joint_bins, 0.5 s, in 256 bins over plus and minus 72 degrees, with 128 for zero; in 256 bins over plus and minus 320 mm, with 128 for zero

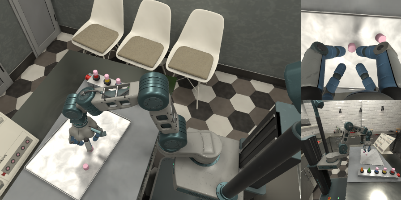R joints -16 1 13 106 0 62 -24, 569 134 100, -1 -1 -100, 79 61 -1, 39, tips 0 -29 157, 29 0 157, 0 30 157, -30 0 157. Torso joints 583. Base. Camera 228 496 993, 13 -59 -79, -96 -28 5

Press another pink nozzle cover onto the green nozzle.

127 128 131 130 128 123 129 62 128 128 128 128 128 128 128 128 128 128 128 128 128 128 128 128
